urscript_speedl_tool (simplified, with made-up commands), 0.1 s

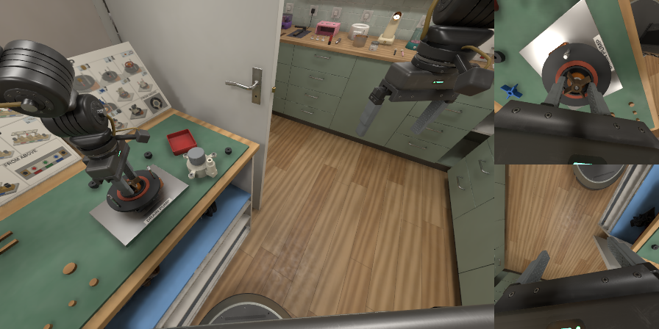R 296 235 313, 0 100 0, -100 0 -6, 110. L -313 403 296, 0 100 0, 21 0 -98, 43. Camera 1360, 0 74 67, 100 0 0

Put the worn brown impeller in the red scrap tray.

right: speedl(in_tool([0.000, 0.000, 0.000, 0.00, 0.00, 0.00]), a=5)
right: rq_move(0)
left: speedl(in_tool([0.000, 0.000, 0.000, 0.00, 0.00, 0.00]), a=5)
left: rq_move(223)
